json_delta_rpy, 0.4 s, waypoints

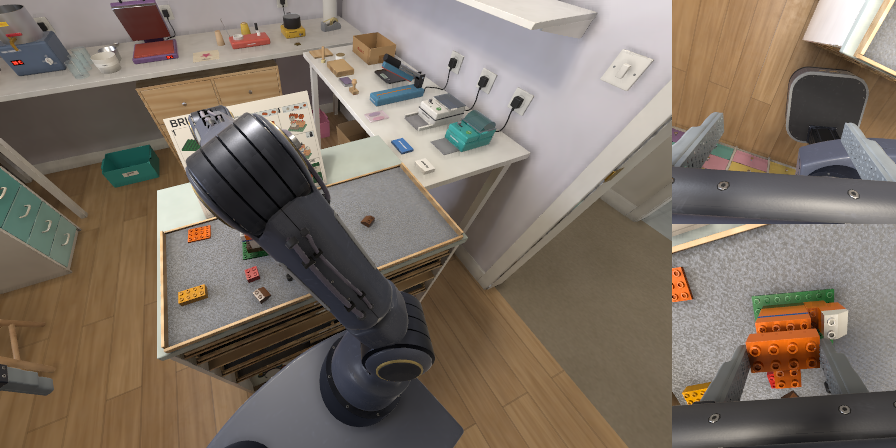R 519 -165 154, 0 0 -100, -46 -89 0, 62. L 328 291 234, 0 0 -100, 0 -100 0, 110. Base. Head -40 52. Camera 29 -48 661, 47 -40 -79, -65 -76 0

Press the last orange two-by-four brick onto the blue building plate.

{"right": {"position": {"x": 0.1, "y": -1.2, "z": -14.0}, "grip": 0.48}, "left": {"rotation": {"roll": 0.0, "pitch": -0.1, "yaw": 0.0}}, "base": {"forward": 0.0, "left": -0.1, "turn_left": 0.0}, "head": {"pan": 0.1, "tilt": 0.0}}
